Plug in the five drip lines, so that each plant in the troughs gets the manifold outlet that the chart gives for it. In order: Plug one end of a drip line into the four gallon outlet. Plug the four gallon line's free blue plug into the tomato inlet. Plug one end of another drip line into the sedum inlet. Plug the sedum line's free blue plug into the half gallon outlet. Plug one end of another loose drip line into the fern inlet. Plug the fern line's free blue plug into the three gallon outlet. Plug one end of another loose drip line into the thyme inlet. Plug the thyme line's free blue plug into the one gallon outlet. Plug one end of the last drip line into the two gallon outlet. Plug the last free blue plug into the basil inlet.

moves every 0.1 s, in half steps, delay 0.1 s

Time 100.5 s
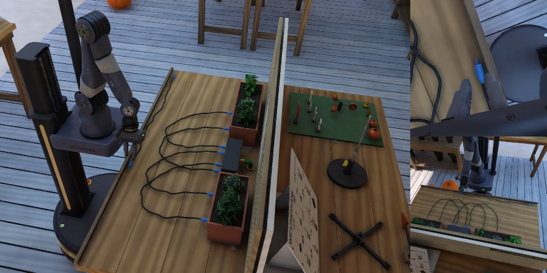C542 R428792542494597475404500526024e404658574

hold
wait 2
R502502499
hold
hold
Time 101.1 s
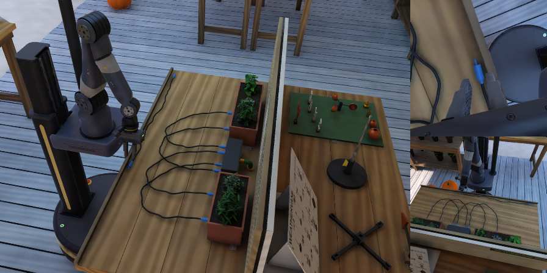C542 R428792542493597475404500526024e405658574

hold
R505512515500502500491
R508524529
R509532531500502500500
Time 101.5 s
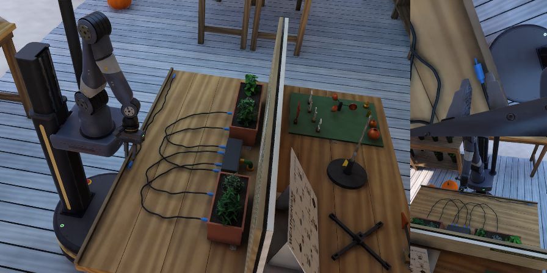C542 R428792542493597475404500527024e406658573

R507534525
R504536516
R503532508
R509518501
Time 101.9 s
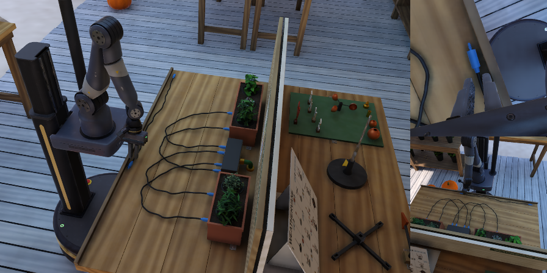C542 R430800548493597475404500528015e417662571

R518506496
R521500494
R519498493500500500509
R511488496
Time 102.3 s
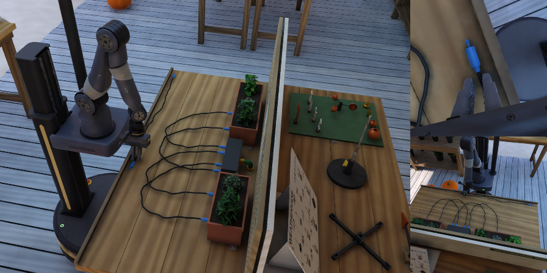C542 R434803548493597475404500528015e422664570

R501476496
R491462482
R483456466
R483462466
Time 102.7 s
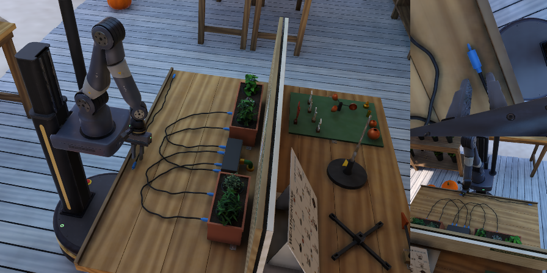C542 R434798546493597475404500528024e416661571

R489474474
R495486485
hold
hold
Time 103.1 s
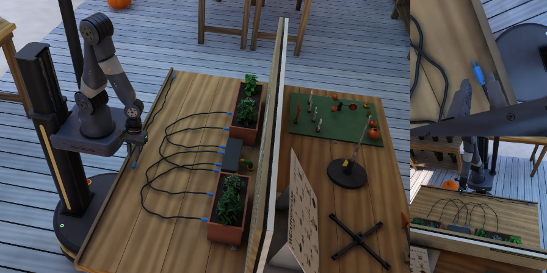C542 R432792541493597476404500528024e407658572

hold
R502516499500488500500
R501532497500478500500
R501538497500484500500
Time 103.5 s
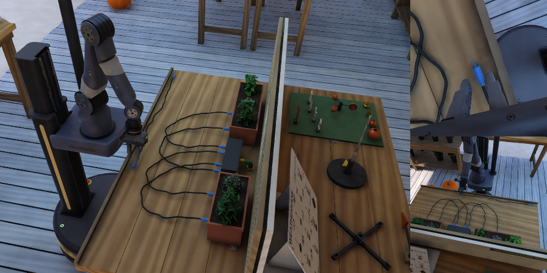C542 R432794540494597475403500522024e408659572

R499536498
R500532500
R500526500
R500514500
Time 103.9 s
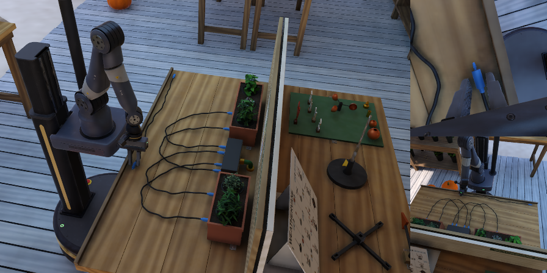C542 R432802540495597475402500518024e418663566

hold
hold
R498498501500500500476
hold
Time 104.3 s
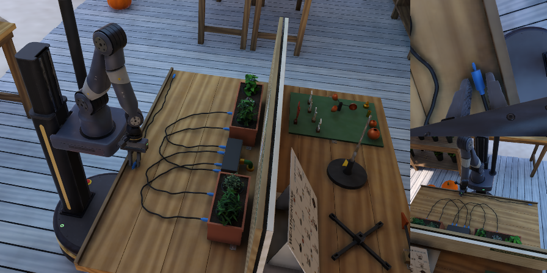C542 R432803540495597475402500518024e420664564

hold
hold
hold
hold
R506476498
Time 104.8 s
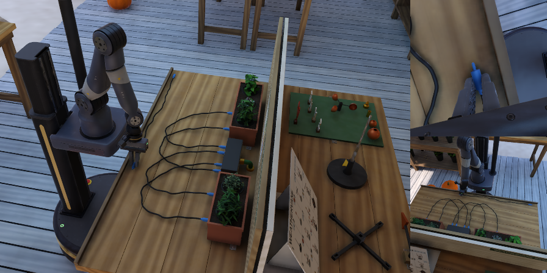C542 R432803540495597475402500518012e420664564

R513454500500498500500
R527448505500488500500
R543452508500478500500
R556462507500470500500
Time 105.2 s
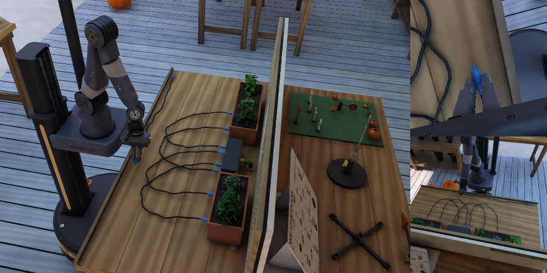C542 R437794541497597474401500512012e412660570

R565474508500466500500
R567484510500466500500
R570490511502464499500
R569496509502464499500
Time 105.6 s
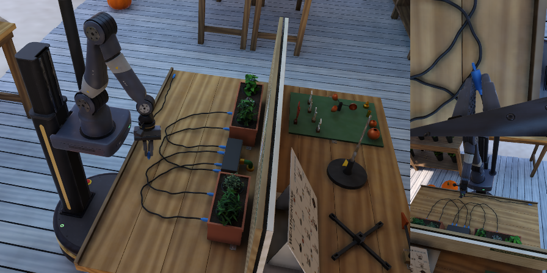C542 R450789543503597474401499487012e410659574

R569498509499464498500
R570500511499464498500
R568502512500464500500
R568504512502466499500
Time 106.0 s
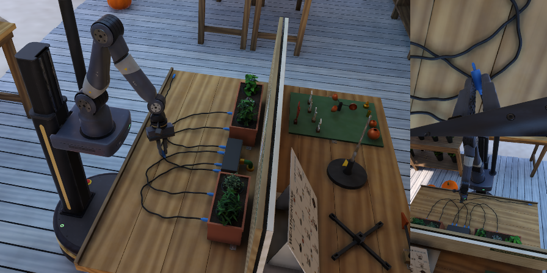C542 R466789545510597476408500461012e416661574

R570504511502464499500
R569502509500464500500
R567502510499464498500
R570504511499464498500
